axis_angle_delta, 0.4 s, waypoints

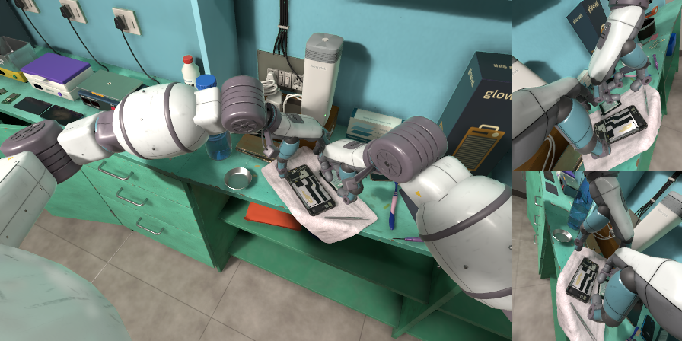R 695 -151 85, -1 -1 -100, 74 67 -2, 15, tips 24 34 133, 26 83 135, 8 54 93. L 734 -59 99, 5 -5 -100, -74 67 -8, 88, tips 22 -4 153, 30 -112 155, 6 -113 154. Camera 235 -148 671, 59 25 -77, 34 -94 -5

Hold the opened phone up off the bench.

right position: -0.2 0.9 -3.2; rotation: 0.03 0.08 1.00 2.3; gripper: 1.5; thumb: 0.0 0.0 0.0; index: 0.0 0.0 0.0; middle: 0.0 0.0 0.0
left position: 0.3 -1.4 -3.4; rotation: -0.12 -0.16 -0.98 2.8; gripper: 8.8; thumb: 0.0 0.0 0.0; index: 0.0 0.0 0.0
